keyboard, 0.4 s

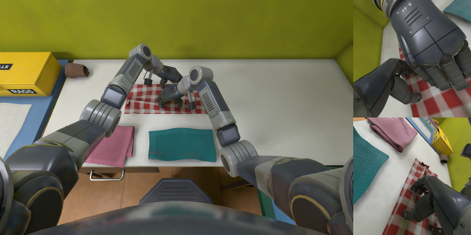R -28 642 399, 0 100 7, -100 0 5, 62, tips 15 8 124, 21 85 125, 4 86 125, -12 86 122, -28 88 110. L -24 643 505, 0 100 7, -100 1 -2, 62, tips 15 -8 124, 21 -85 125, 4 -85 125, -12 -85 122, -27 -88 109. Base. Head 0 62. Camera 1440, 0 88 47, 100 0 0

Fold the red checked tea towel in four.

R> f4 L> f3
